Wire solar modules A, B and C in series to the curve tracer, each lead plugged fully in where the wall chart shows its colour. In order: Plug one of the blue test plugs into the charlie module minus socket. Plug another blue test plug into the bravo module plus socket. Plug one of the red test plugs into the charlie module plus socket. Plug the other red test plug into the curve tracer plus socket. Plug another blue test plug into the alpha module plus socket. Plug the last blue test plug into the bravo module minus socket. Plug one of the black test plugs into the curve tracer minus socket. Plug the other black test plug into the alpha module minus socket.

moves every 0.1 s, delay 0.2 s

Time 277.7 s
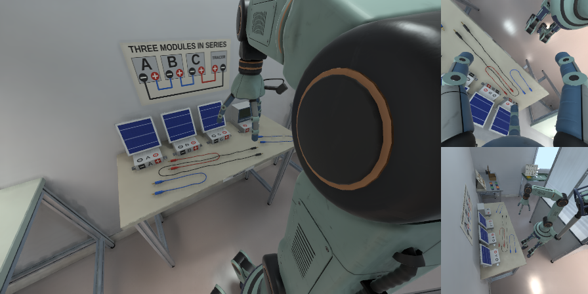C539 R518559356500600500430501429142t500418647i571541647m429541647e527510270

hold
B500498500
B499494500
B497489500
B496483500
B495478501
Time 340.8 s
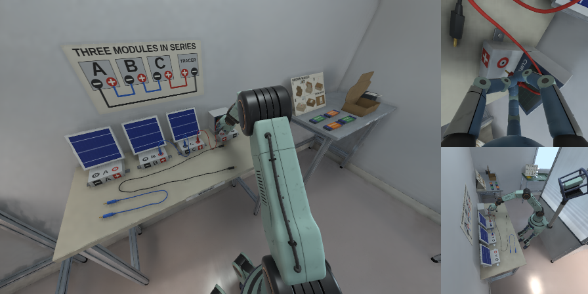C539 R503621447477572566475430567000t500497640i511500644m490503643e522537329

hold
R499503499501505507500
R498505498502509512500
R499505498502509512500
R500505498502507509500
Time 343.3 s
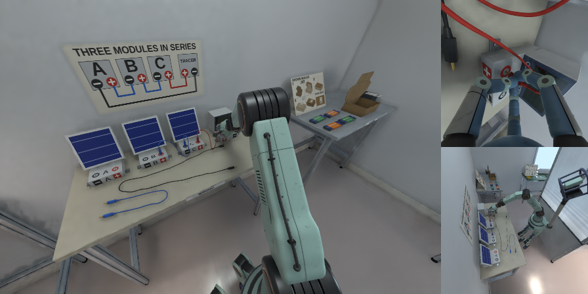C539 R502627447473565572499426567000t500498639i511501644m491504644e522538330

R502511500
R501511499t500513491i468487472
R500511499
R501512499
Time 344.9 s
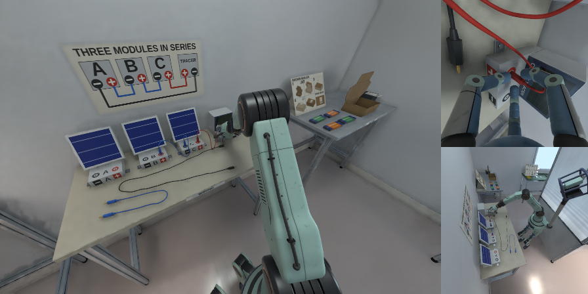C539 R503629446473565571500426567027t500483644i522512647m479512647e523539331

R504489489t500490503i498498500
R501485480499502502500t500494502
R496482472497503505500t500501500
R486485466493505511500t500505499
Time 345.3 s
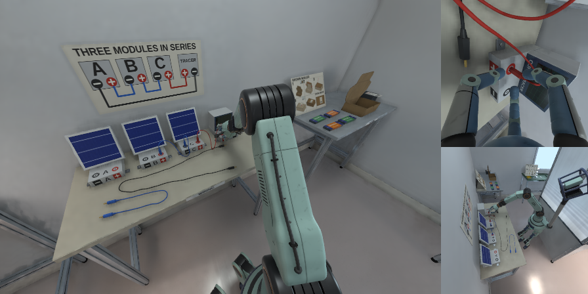C539 R504624441473565571502427568034t500471648i521512647m480512647e523533325

R477490462489508517500
R467494459486510520500t500504499
R459497456484509521500t500502499
R455499456483508521500
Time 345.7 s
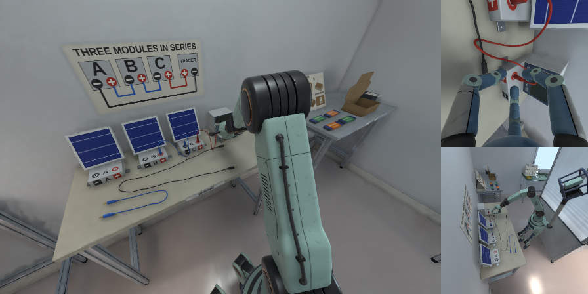C539 R495619425465568565525440576031t500476647i520512647m480512647e521525314

R454501457482507520500
R454502458481507518500
R453502458481506516500
R452502459481505515500
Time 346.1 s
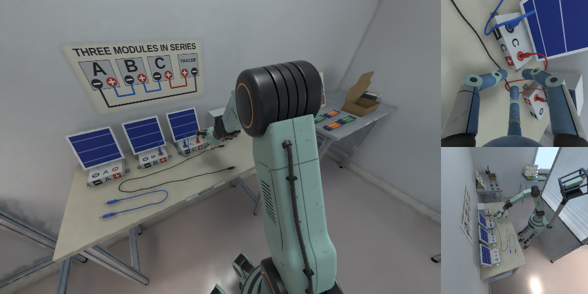C539 R475619405452571552548471583030t500477647i520512647m480512647e518521306

R452504459480504514500
R452503460480504512500
R452503460480504511500
R452504461479504510500
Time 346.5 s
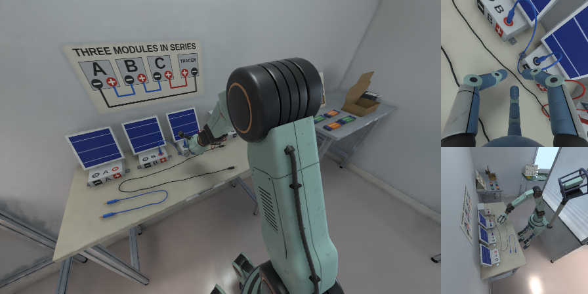C539 R453620387441572536557506582030t500477647i520512647m480512647e515520302

R451504461478504509500
R451504461478504507500
R451505460477504506500
R452505462477504505500
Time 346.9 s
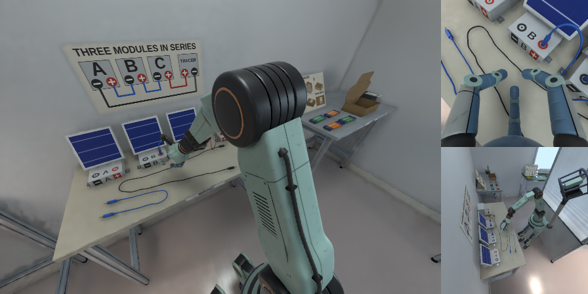C539 R432622369434573517560538571030t500477647i520512647m480512647e509522301

R452506462477505504500
R452507462476506502500
R453507463475506500500
R457508467477507499500
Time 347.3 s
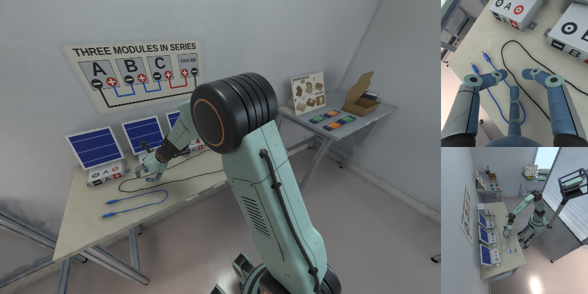C539 R411625352431572497562562548030t500477647i520512647m480512647e501526303

R465509473480507498500
R474510481487503498500
R482510489493500499500
R491507495
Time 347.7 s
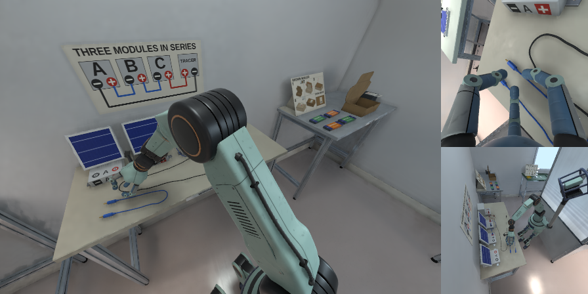C539 R395629339432571482568570523030t500477647i520512647m480512647e491533305

hold
hold
R500499500
R499500500
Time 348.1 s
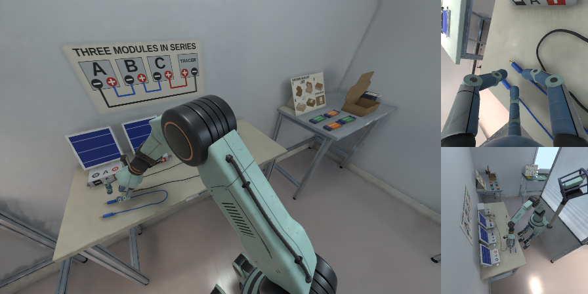C539 R393630338432571480568571521030t500477647i520512647m480512647e489535306

R496504499
R492509498500499500500
R489512497
R487514496500499500500
R488513497500499500500
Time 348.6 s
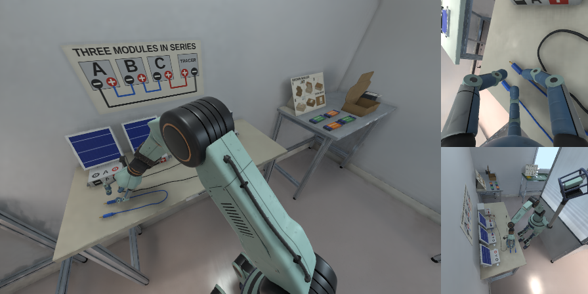C539 R391633337432571480567571522030t500477647i520512647m480512647e487537307

R490511497
R493508498
R495505498t500501500i499499500m501499500
R497504499t500505498i494496497m506496497
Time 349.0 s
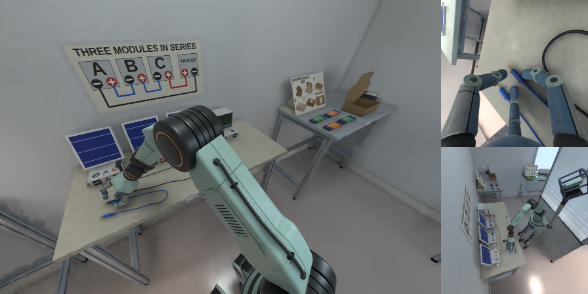C539 R386638336433571479567570523030t500477647i520512647m480512647e483541308

R499504500t500504500i496498500m504498500
R500503500t500508497i489494495m511494495
R500503500t500502501i499499501m501499501
R500503500t500500501i500500501
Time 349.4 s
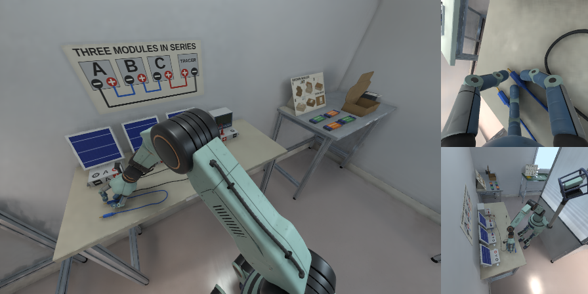C539 R385640335433571479567571523021t500481646i516509646m484509646e482542308

Rt500507497i490495495m510495495
Rt500519489i477488484m523488484
R500501500t500522486i473486479m527486479
Rt500512493i478491485m522491485
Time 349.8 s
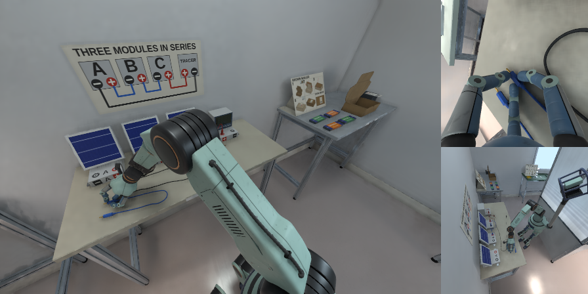C539 R385641335433571479567571522009t500487644i512505644m488505644e482543308

Ri478491484m522491484
Rt500513491i473488478m527488478
Ri472487477m528487477
Rt500514490m529487476
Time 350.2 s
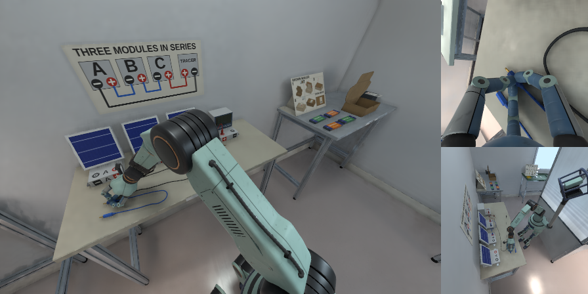C539 R385641335433571479567571522002t500495640i511502643m490502643e482543308

hold
Ri471487476
hold
R500499500t500513491
R500493500501500501500
R500487501502499502500
R499480503506495501500
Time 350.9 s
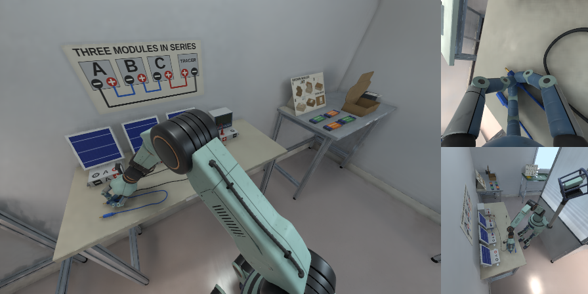C539 R385640335432571479567571523001t500495639i511502643m490502643e482542308

R497475507512490500500
R495476509517486499500
R494480512520483498500
R493482514522481496500
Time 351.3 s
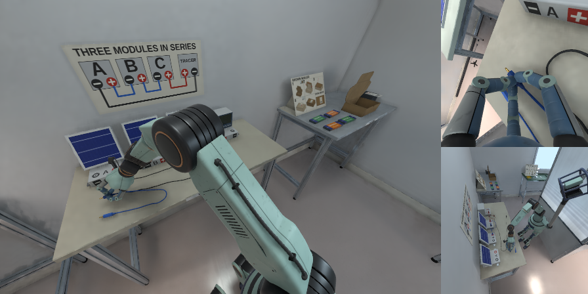C539 R384630338435573482562566543001t500495639i511502643m490502643e484539306

R493485515523482494500
R493488515524482494500
R492489516524483494500
R492490516524484492500
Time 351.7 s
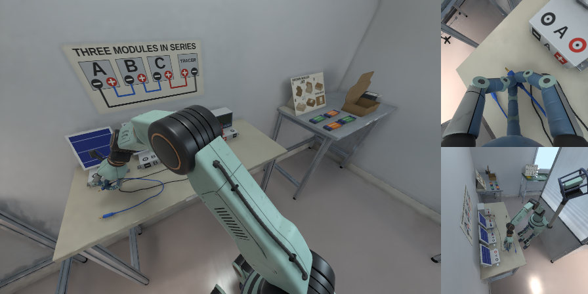C539 R381624345444583492549540578001t500495639i510502643m490502643e483539305

R492492516524485491500
R492492517524485491500
R491493517524486491500
R491494517525486490500
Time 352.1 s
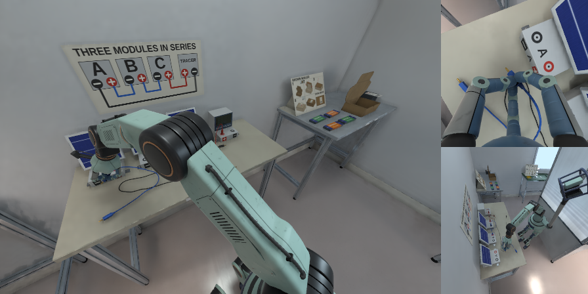C539 R378620353455589511530504595001t500495639i510502643m490502643e478542303

R492494517525487489500
R492495517525488488500
R492497517525489488500
R492499516525489487500
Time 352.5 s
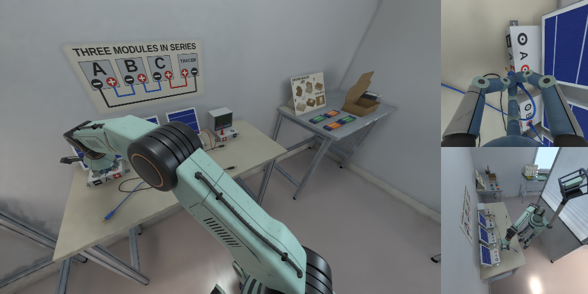C539 R375617361465587536508465593001t500495639i510502643m490502643e473547301

R492500515524489487500
R493503513521490488500
R495506511518493489500
R496509509512496493500
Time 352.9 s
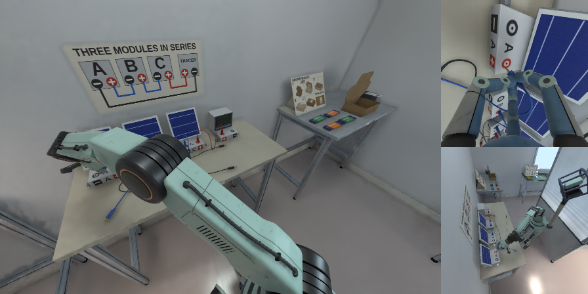C539 R371617369473576559484436575001t500495639i510502643m490502643e467553298

R497511508506498496500
R499508505
hold
R500500500
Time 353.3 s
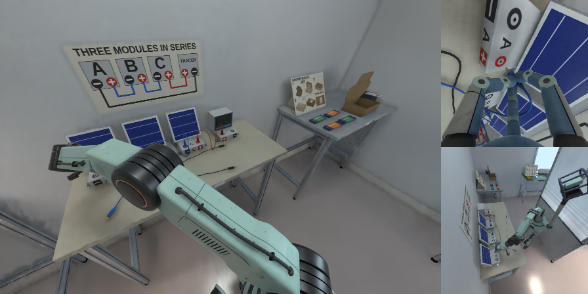C539 R370620372476571566476429567001t500496639i510502643m489502643e464557298

hold
hold
R500503499501500500500
R499507498502499499500
R499509497502498499500
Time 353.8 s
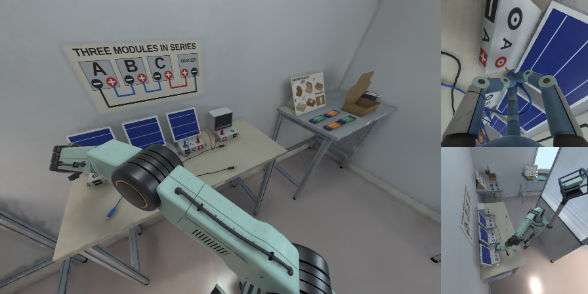C539 R370620372476571567476429566001t500496639i510502643m489501643e464558298

R499509498502498499500
R500506500
R500504501
R501503502
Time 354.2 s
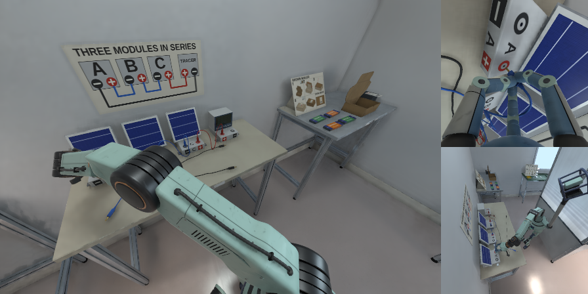C539 R370624372475569568474427564001t500496639i510502643m489501643e463558298

R501503501
R500502500
R499502499
R500502499
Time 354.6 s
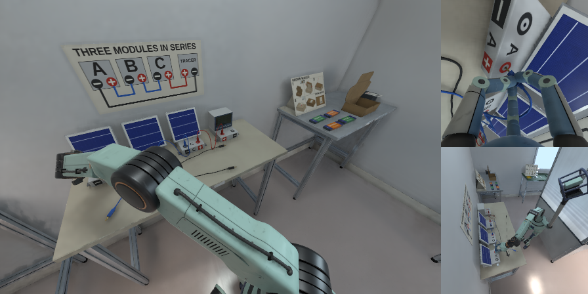C539 R370625372475569568474427564001t500496639i510502643m489502643e463559298

hold
hold
R499501500
R499504500
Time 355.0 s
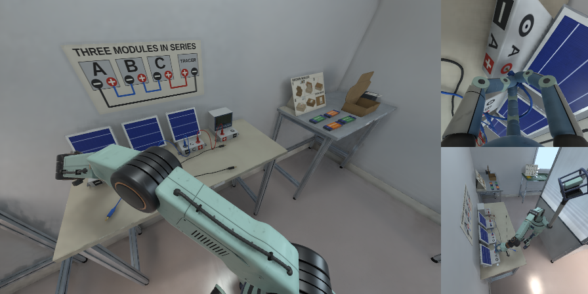C539 R370625372475569568474427564001t500496639i510502643m489502643e463559298

R500508500499500499500
R501510499
R501512499
R500511499
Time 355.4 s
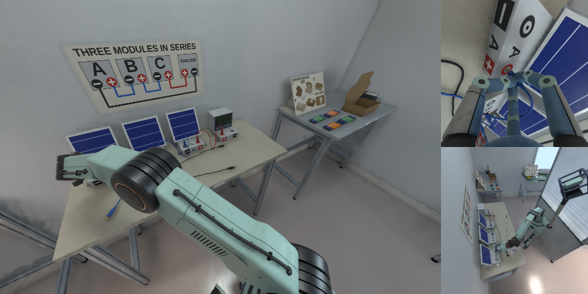C539 R370627372476569568473428564001t500496639i510502643m489502643e462560298

R499512499
R499513500t500510493
R500513500
hold
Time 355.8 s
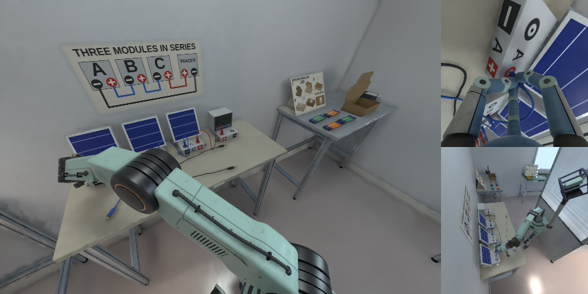C539 R369628372475569568474427564000t500499637i510504643m490503643e462560298

hold
R500505499i472486476
R500502499t500502499i479490484m521490484
R500500499t500489506i495499497m505500497
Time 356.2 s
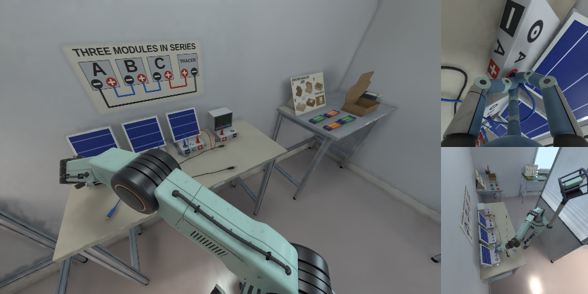C539 R370630372475569568474428564000t500499637i510504643m489503643e462560298

R501499499t500479509i508507503m492507503
R501498499t500480508i510509503m490509503
R500496499i511509504m489509504
R500495498t500492503i506504502m494504502
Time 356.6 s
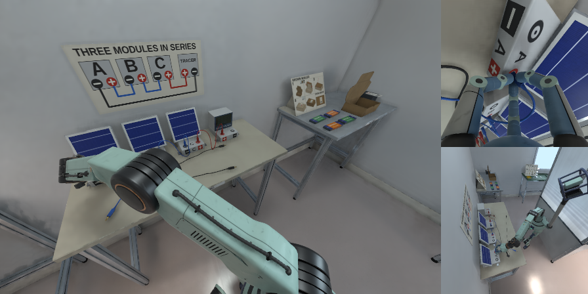C539 R370629371476569568473428564017t500484644i515508645m485508645e462560298

R501494497t500493502i502501500m499501500
R503491493t500494502
R504487489t500498501
R506482483498500500500t500501499
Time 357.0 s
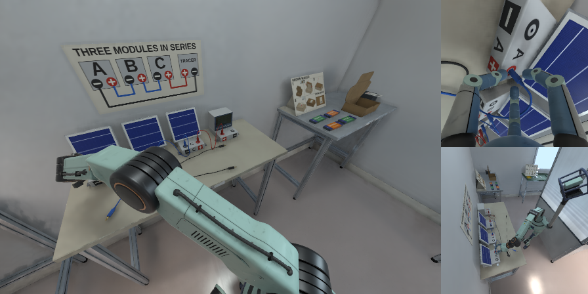C539 R371626369476570568473428564032t500475647i520512646m480512647e464557297

R509480478495502501500t500502499
R512483477489507502500
R512488478483512502500
R512494480478514502500
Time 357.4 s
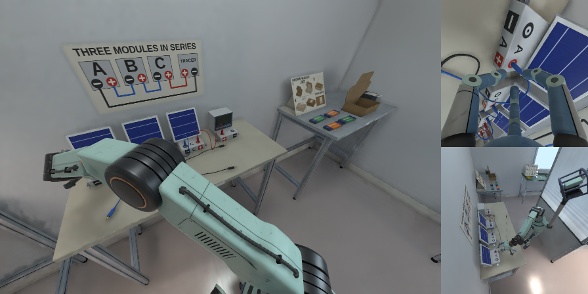C539 R375619361477574563477433571031t500476647i520512646m480512646e468549294

R512499482476515502500
R512501484474514502500
R512503486473513502500
R512505487473512501500
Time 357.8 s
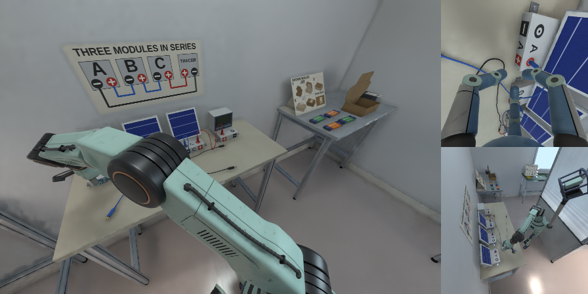C539 R380618352485591538497461592031t500476647i520512646m480512646e469548296

R512507488473511501500
R512507488471510501500
R512507489471508502500
R511509490472506502500
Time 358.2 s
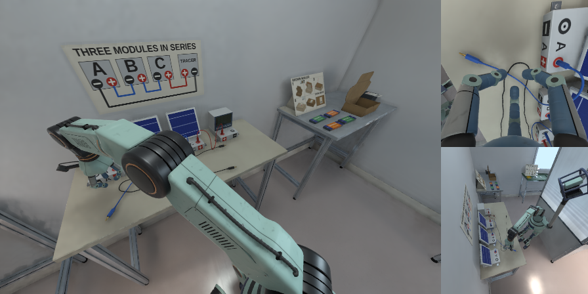C539 R386620345487599502514500599031t500476647i520512646m480512646e470552303

R511510490471506502500
R510511490470505503500
R509510491471504503500
R507511491474503503500
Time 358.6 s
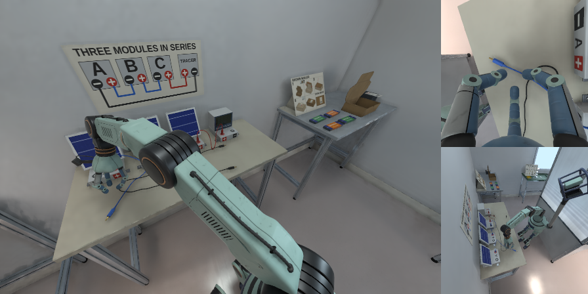C539 R390624339482591463521541589031t500476647i520512646m480512646e472558312

R505512492478502503500
R503513492484501502500
R501512493490500500500
R500507494
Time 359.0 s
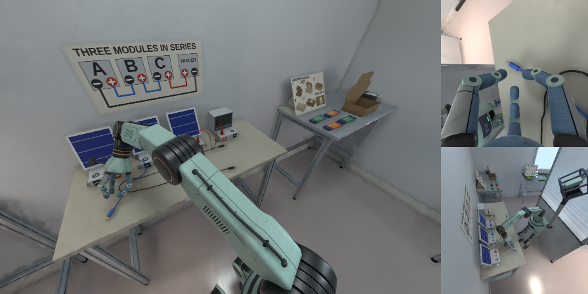C539 R392629334477574437522567571031t500476647i520512646m480512646e472566319

R499503498
hold
hold
R499504496
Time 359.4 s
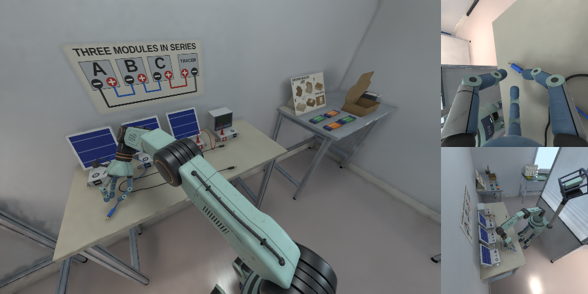C539 R392630333478572434522570568031t500476647i520512646m480512646e471569320

R498509491
R497512488500501500500
R497514487
R497513488
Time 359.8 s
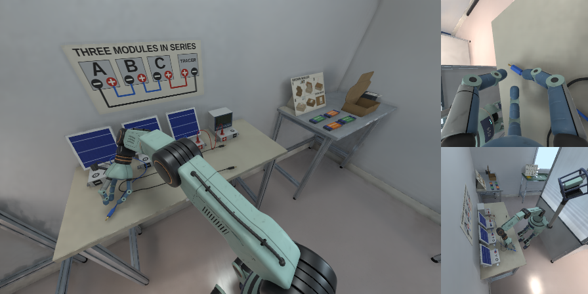C539 R391634330478571434522570568031t500476647i520512646m480512646e471567318

R497511490
R497508492
R498506495
R499504498t500506498i493496497m507496497
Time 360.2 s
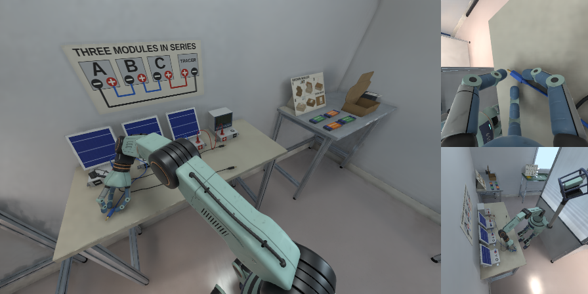C539 R390639325477572434522570568031t500476647i520512646m480512646e470567317

R500503500t500505500i497498500m503498500
R500503500i498498501m503498501
R500504500t500503501i499499502m501499502
Rt500503500i498499501m503499501
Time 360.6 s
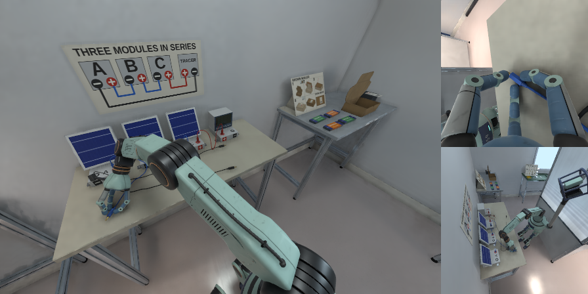C539 R390640324477572434522570568022t500481646i517509646m484509646e469567317

R500503500t500501500i499501500m501500500
Rt500507497i491497496m509496496
Rt500513494i484493492m516492491
Rt500521488i475487483m525487482
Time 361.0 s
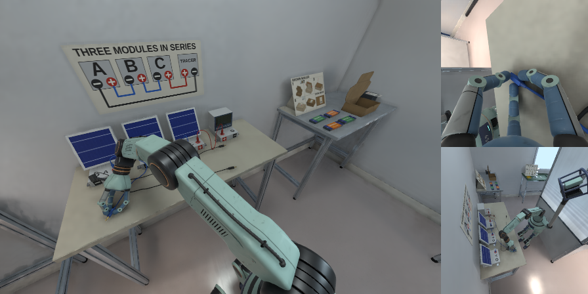C539 R390641325477572434522570568015t500484646i514506645m486506646e469567317

Rt500523485i468484474m532484473
hold
hold
Rt500517488
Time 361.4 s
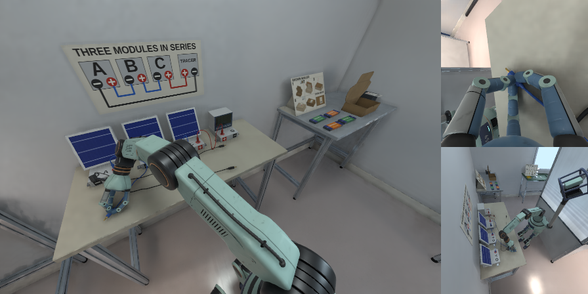C539 R390641325477572434522570568001t500495641i510503643m490502644e469567317

hold
Rt500516488m531486473
hold
R500499500
R500494500500501501500
R500488501502501501500
R501480505507500501500
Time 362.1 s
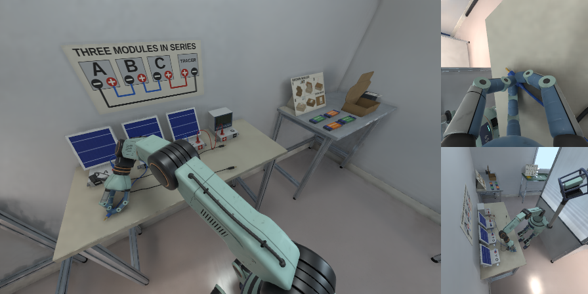C539 R390640324477571434523570568001t500496640i510503643m490502644e470566317

R502475509513499501500
R503475515520498501500
R505479519525497500500
R505481523528497500500
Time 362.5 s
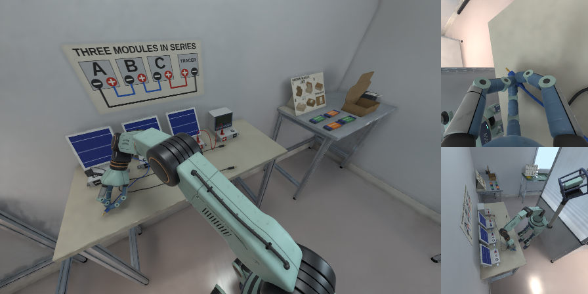C539 R390632328476580445521560577001t500496640i510503643m490502644e473556313

R506484527528497500500
R506487530528496500500
R507488532528495500500
R508489534528495499500
